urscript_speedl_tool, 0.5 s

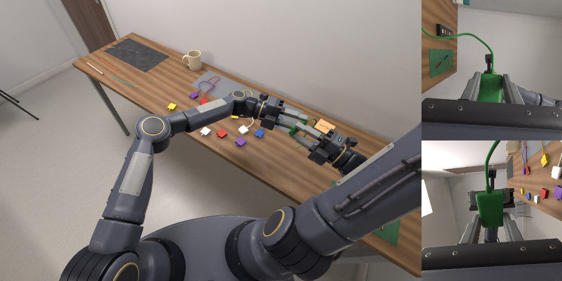R 275 467 361, -72 0 70, 0 100 -1, 38. L 297 467 395, 91 0 -41, 0 -100 1, 38. Camera 709, 0 82 57, 100 0 0

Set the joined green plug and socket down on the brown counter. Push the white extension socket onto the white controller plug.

speedl(in_tool([0.000, 0.000, -0.009, 0.00, 0.00, 0.00]), a=5) # right
rq_move(140) # right
speedl(in_tool([0.001, 0.000, 0.002, 0.02, -0.01, 0.03]), a=5) # left
rq_move(193) # left
